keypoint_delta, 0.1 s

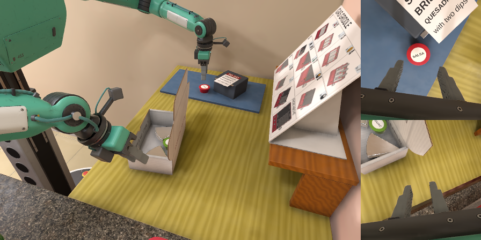R -104 429 405, 52 82 23, 80 -37 -48, 30. L 112 511 1009, 4 100 -1, -18 -1 -98, 60. Base. Camera 617, 0 61 79, 100 0 0

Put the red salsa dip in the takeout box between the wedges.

R500500500 L505510506500500500500500500 B500500500
